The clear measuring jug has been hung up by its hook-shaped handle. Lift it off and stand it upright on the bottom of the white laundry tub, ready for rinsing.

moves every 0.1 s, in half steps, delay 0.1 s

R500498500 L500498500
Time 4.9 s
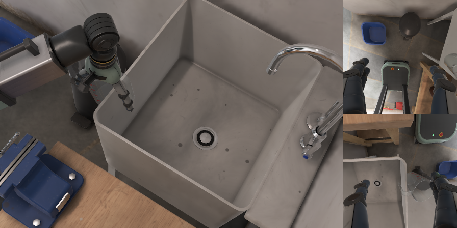C562 R485744391500600500415500552126t500425646i512574647m488574647e463691382 L418743485500600500585500448126t500575645i512426647m488426647e399689470

R499492502 L500492500
R499478502e499480502 L500480500e499480502
R497460501e500462500 L497460501e500462500
R498444499e500446500 L497444501e500446500
R498438499e500440500 L497438501e500440500
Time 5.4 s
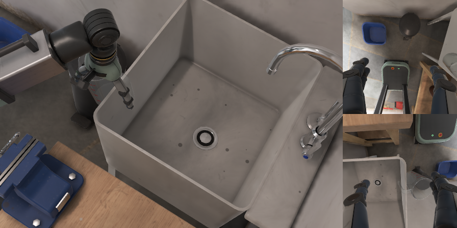C562 R485739391500600500415500552126t500425646i512574647m488574647e463688383 L418739485500600500585500448126t500575645i512426647m488426647e399686470

R500440500e500442500 L500440500e500442500
R499448502e500450500 L500450500e500450500
R499466502e500466500 L500466500e500468500
hold
hold
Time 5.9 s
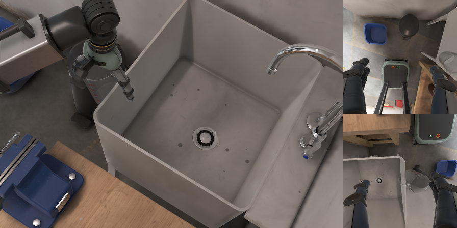C562 R485729391500600500415500552126t500425646i512574647m488574647e463677382 L418729485500600500585500448126t500575645i512426647m488426647e399675470

hold
L497498501
Rt500494497i500506497m500506497
Rt500485491i500516492m500516492
Rt500478484i500523486m500523486
Rt500479483i500522485m500522485
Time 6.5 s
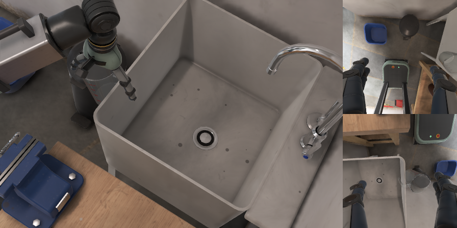C562 R485729391500600500415500552126t500416640i512584642m488584642e463676383 L418728485500600500585500448126t500575645i512426647m488426647e399674470

Ri500515489m500515489
hold
Ri500503497m500503497
hold
R496498503501502498500t500507506i500492504m500492504
R494498513500512496500t500512510i500487508m500487508
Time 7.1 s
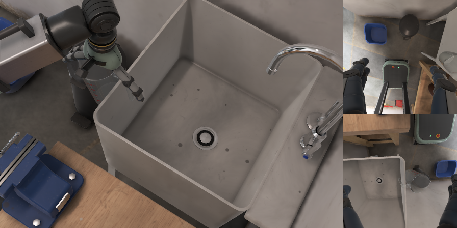C562 R485729391500600500415500552126t500398626i512601629m488601629e463676383 L418728485500600500585500448126t500575645i512426647m488426647e399674470

R488500530502526490500t500512510i500487508m500487508
R477506553503546484500t500502502i500498502m500498502
R467512575505560480500t500512507i500489506m500489506
R459520593505570476500t500504502i500496502m500496502
R456530603506574474500t500515507i500487506m500487506
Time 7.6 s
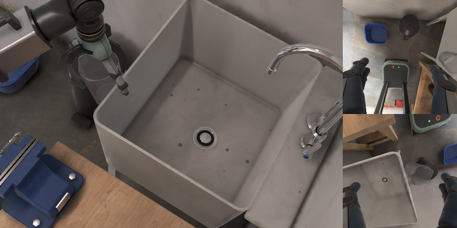C562 R482730400510600501433506574126t500413637i512586639m488586639e456678388 L418728485500600500585500448126t500575645i512426647m488426647e399674470

R453540606506578472500t500496498i500502499m500502499
R454550604508578473500t500504502i500496502m500496502
R458558600508578473500t500512505i500490504m500490504
R464564591508578473500t500499500i500501500m500501500
R473572580508578473500t500502502i500498502m500498502 L500498500
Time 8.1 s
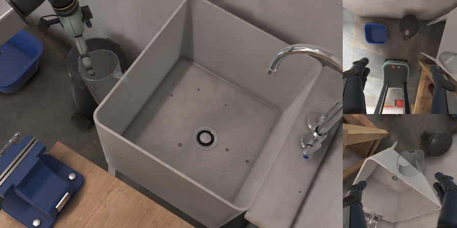C562 R472741422529596493487511599126t500424642i512577643m488577643e438687408 L418728485500600500585500448126t500575645i512426647m488426647e399674470

R481578564508576473500t500489495i500509496m500509496
R495580544507572475500
R503574526506564478500
R511562510504552482500
R513546501504538486500
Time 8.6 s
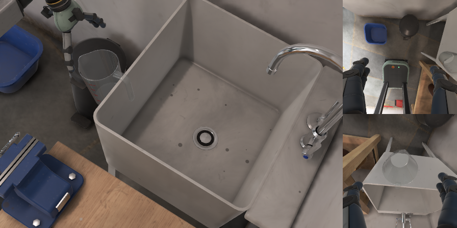C562 R470757433539590479541504591126t500413638i512585640m488585640e431703425 L418728485500600500585500448126t500575645i512426647m488426647e399674470

R509526495503522493500
R504510497502510496500
hold
hold
hold
hold
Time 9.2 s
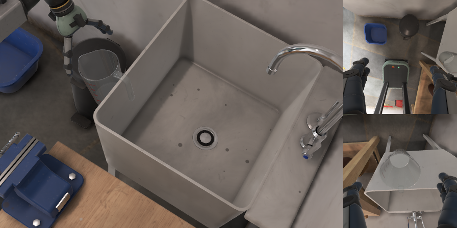C562 R472762433540588475552500585126t500412638i512586639m488586639e432709428 L418728485500600500585500448126t500575645i512426647m488426647e399674470

hold
R498496499
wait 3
R506514496t500504503i500496503m500496503
R513532491
R520548485500502500500t500505503i500496503m500496503
R523550484t500505503i500495503m500495503
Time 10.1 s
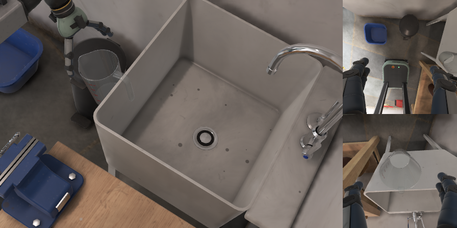C562 R473764432540588475552500585126t500415640i512583641m488583641e433711428 L418728485500600500585500448126t500575645i512426647m488426647e399674470

R520546485500504500500i500495503m500495503
R517540488t500503502i500495503m500495503
R513532491t500503502i500495503m500495503
R510524493t500503502i500495502m500495502
R506512496t500504502i500494501m500494501
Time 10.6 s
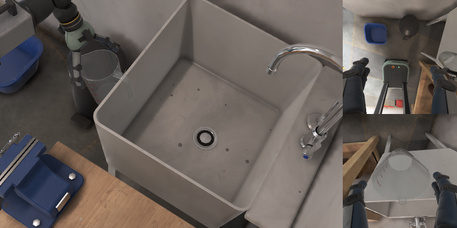C562 R477774430540588474554500584126t500420643i512577645m488577645e436719426 L418728485500600500585500448126t500575645i512426647m488426647e399674470

Rt500504502
Rt500505501i500495500m500495500
Rt500504501i500495500m500495500
Rt500505500i500495500m500495500
Rt500505500i500495500m500495500
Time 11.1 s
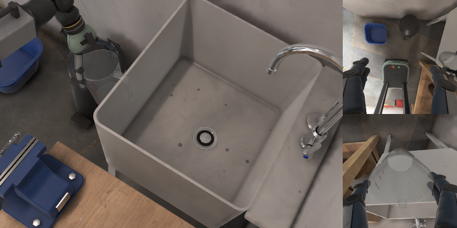C562 R478776429540588474554500584122t500428646i512567647m488567647e437720426 L418728485500600500585500448126t500575645i512426647m488426647e399674470

Rt500504500i500495500m500495500
Rt500504500i500495500m500495500
Rt500500499i500495500m500499500
Rt500503501i500498501m500498501
Rt500509503i500495502m500494502
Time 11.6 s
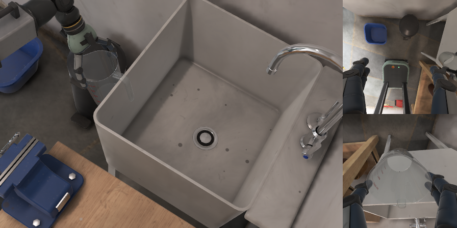C562 R478776429540588474554500584114t500431645i512562646m488562646e437720426 L418728485500600500585500448126t500575645i512426647m488426647e399674470

R498494499t500515504i500491502m500489502
R497478501503498504500t500515503i500488501m500488501
R495454502507498510500i500487501m500486501
R496420503510498516500
R497390501514498522500
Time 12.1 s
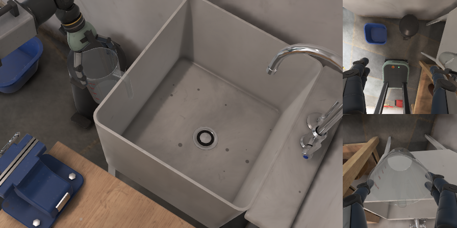C562 R477772429537590477553500585111t500434646i512562647m488562647e438717425 L418728485500600500585500448126t500575645i512426647m488426647e399674470

R506370496518498528500m500487502
R513364491518498528500
R525362485514498522500
R532368479508498515500
R554390465
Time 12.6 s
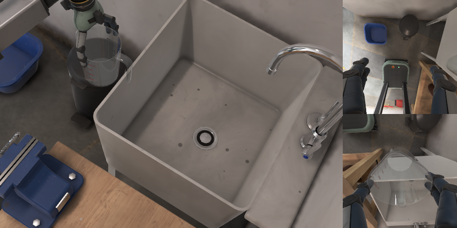C562 R479747428521597487552500585111t500434646i512562647m488562647e448693420 L418728485500600500585500448126t500575645i512426647m488426647e399674470

R572418454
R578450451
R567474456
R542488471500500500500
hold
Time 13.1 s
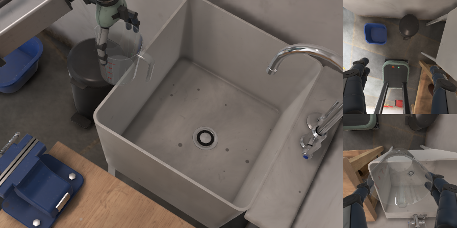C562 R494731419517598489552501586111t500434646i512562647m488562647e462678413 L418728485500600500585500448126t500575645i512426647m488426647e399674470

hold
hold
hold
R520498490
R547500476
R577508459
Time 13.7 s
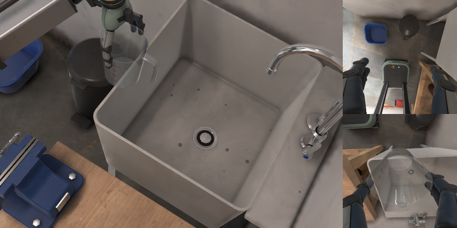C562 R497731417517598489552501586111t500434646i512562647m488562647e465678411 L418728485500600500585500448126t500575645i512426647m488426647e399674470

R597520448499500497500
R606538444
R604556443500500496500
R593578448500500496500
R578596457498500495500
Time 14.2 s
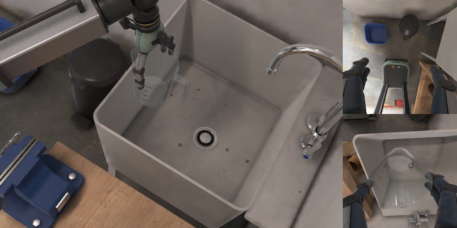C562 R518739407518598489552500586111t500434646i512562647m488562647e483683404 L418728485500600500585500448126t500575645i512426647m488426647e399674470

R560612466498500495500
R546622473
R533628480500500496500
R525632485
R516632490
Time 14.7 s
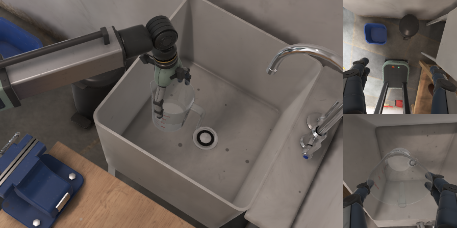C562 R531765400521597488552499585111t500434646i512562647m488562647e494704398 L418728485500600500585500448126t500575645i512426647m488426647e399674470

R512634493
R507634494
R504632497
R501624498
R501614498
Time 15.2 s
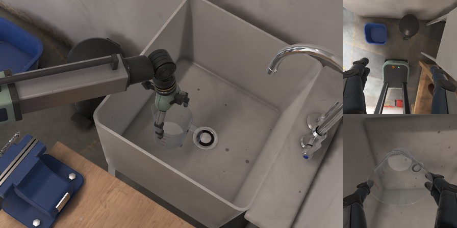C562 R533795399521597488552499585111t500434646i512562647m488562647e497729397 L418728485500600500585500448126t500575645i512426647m488426647e399674470

R500592500
R500572500
R498550499
R498538499
R498528499
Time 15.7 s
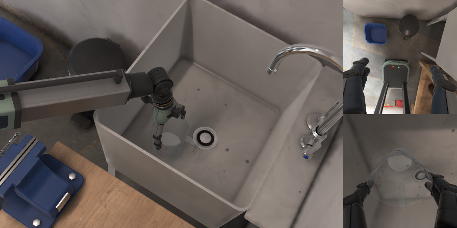C562 R533813398522597488552499585111t500434646i512562647m488562647e498747397 L418728485500600500585500448126t500575645i512426647m488426647e399674470

R499524502
hold
R497508501
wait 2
Rt500506501i500493501m500493501
Rt500499500i500499500m500499500
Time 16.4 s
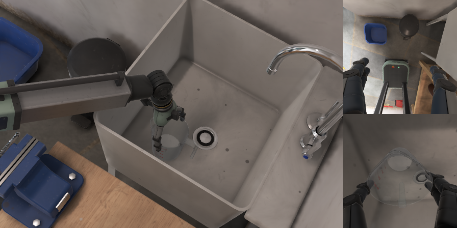C562 R534816398522597488552499586111t500434646i512562646m488563646e498750397 L418728485500600500585500448126t500575645i512426647m488426647e399674470

Rt500498500i500502500m500502500
Rt500496500i500504500m500504500
Rt500491499i500512500m500511500
Rt500481492i500521494m500522493
Rt500487494i500516494m500516494
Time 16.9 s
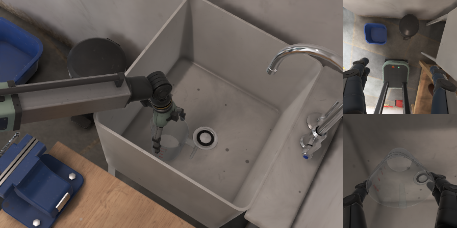C562 R533817398522597488552499586124t500428645i512569646m488569646e498751397 L418728485500600500585500448126t500575645i512426647m488426647e399674470

Rt500492495
Rt500498499m500502498
hold
hold
hold
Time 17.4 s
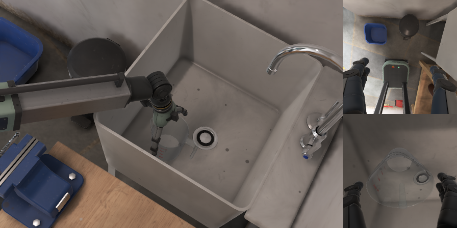C562 R533817398522597488552499585126t500414639i512584640m488584640e498751397 L418728485500600500585500448126t500575645i512426647m488426647e399674470

R497496501
R497494501
R497482501
R496462503
R494432504
R491404505
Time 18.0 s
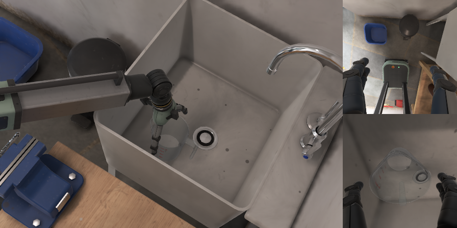C562 R533815399522597488552499585126t500414639i512584640m488585640e497749397 L418728485500600500585500448126t500575645i512426647m488426647e399674470

R492382503
R495370502
R497364501
R500362500
R503364499
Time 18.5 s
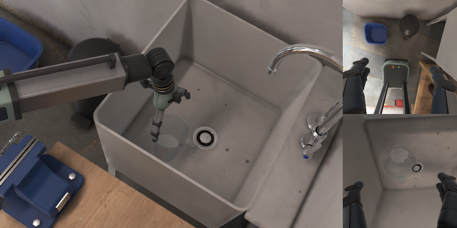C562 R532788399522597488552499586126t500414639i512584640m488585640e495728397 L418728485500600500585500448126t500575645i512426647m488426647e399674470

R505366498
R505378498
R504398497
R504430497
R501462498
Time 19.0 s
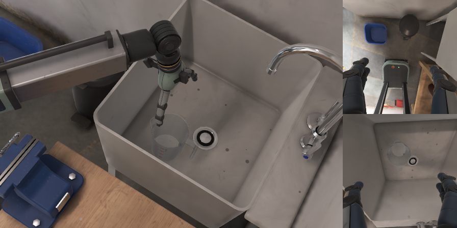C562 R533762399522597488552499586126t500414639i512584640m488585640e496706397 L418728485500600500585500448126t500575645i512426647m488426647e399674470

hold
hold
hold
hold
hold
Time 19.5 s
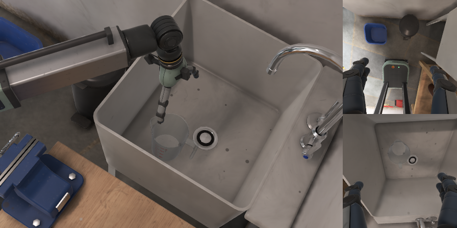C562 R533759398522597488552499585126t500414639i512584640m488585640e497702397 L418728485500600500585500448126t500575645i512426647m488426647e399674470

hold
hold
hold
hold
hold
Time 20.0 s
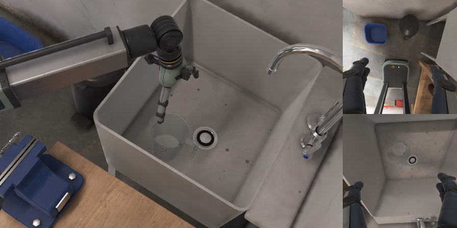C562 R533759398522597488552499585126t500414639i512584640m488585640e497702397 L418728485500600500585500448126t500575645i512426647m488426647e399674470

done
